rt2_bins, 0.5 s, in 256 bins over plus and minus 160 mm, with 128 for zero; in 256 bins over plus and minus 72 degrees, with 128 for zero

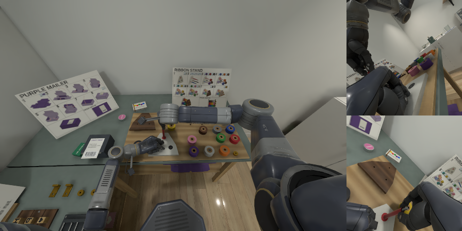R 502 -15 136, 0 0 -100, 99 10 0, 0, tips 14 35 124, 17 57 126, 7 45 62, -10 43 56, -22 42 51. L 428 0 29, 17 -63 -76, -20 73 -65, 0, tips 21 -44 80, 19 -47 124, 6 -44 75, -10 -40 66, -23 -38 59. Base. Camera 109 -13 640, 67 -10 -73, -15 -99 0

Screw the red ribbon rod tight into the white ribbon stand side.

0 128 128 128 128 128 25 255 129 128 129 128 128 128 128 128 128 128 128 128 128 128 128 128 128 128 128 128 128 255 128 128 128 128 128 128 128 128 128 128 128 128 128 128 128 128 128 128
